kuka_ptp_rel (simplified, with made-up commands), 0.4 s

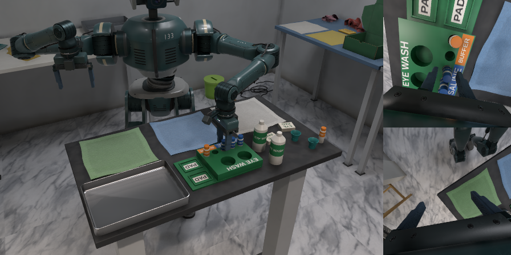R joints 103 79 -73 132 -67 110 -122, 290 -301 1025, 0 1 -100, 0 100 1, 110. L joints 92 46 -98 92 -89 84 -24, 502 240 864, -1 1 -100, -94 -35 0, 44. Torso joints 325. Base. Camera 1494 45 1575, -84 6 -54, 8 100 -1

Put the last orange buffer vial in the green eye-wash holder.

R: PTP_REL {A1 0.02, A2 -0.12, A3 0.00, A4 -0.02, A5 0.02, A6 0.03, A7 0.11}
L: PTP_REL {A1 5.03, A2 1.57, A3 2.96, A4 0.07, A5 3.56, A6 6.59, A7 -1.51}
